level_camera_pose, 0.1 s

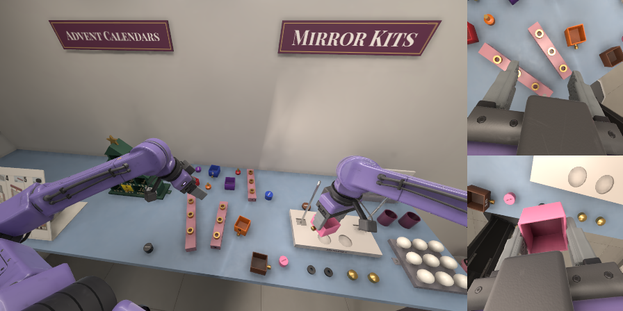R 286 484 281, 0 100 0, 96 0 29, 55. L -127 448 385, 37 88 29, 61 0 -79, 72. Base. Camera 1569, 0 62 78, 100 0 0
R572621320500600500596500529055 L468612346537588529561500421072 B500500500

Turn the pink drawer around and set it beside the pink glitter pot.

R572625320500600500596500529052 L468616346
